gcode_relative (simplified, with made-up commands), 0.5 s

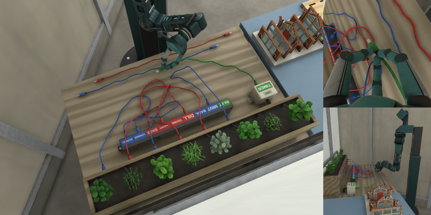R 335 138 64, 48 -45 -75, -55 52 -66, 10, tips 0 -19 153, 9 5 153, -9 5 155. Base. Camera 938 197 1057, -36 -6 -93, -6 100 -4

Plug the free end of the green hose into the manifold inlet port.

G91 G1 X-23.5 Y52.7 Z5.3 A1.9 B3.0 C24.7 S0.0
